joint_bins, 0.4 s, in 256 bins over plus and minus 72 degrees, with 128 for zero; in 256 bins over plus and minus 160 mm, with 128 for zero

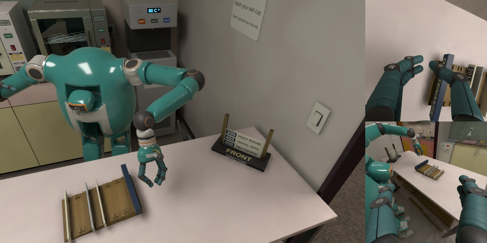R joints -1 56 51 132 128 -79 63, 276 -283 323, 41 86 -31, 91 -42 3, 126, tips 0 -75 146, 12 74 147, -12 74 147. L joints 82 83 -74 106 -105 73 -6, 516 380 140, 37 17 -91, 60 -79 10, 10, tips 0 14 145, 12 -14 146, -12 -13 146. Torso joints 488. Base. Camera 1062 475 842, -80 0 -61, -3 100 4

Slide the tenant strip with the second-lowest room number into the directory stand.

128 128 128 128 128 128 128 255 128 128 128 128 128 128 128 128 128 134 100 127 113 130 132 130 21 128 128 128 128 128 128 128 128 128 128 128 128 128
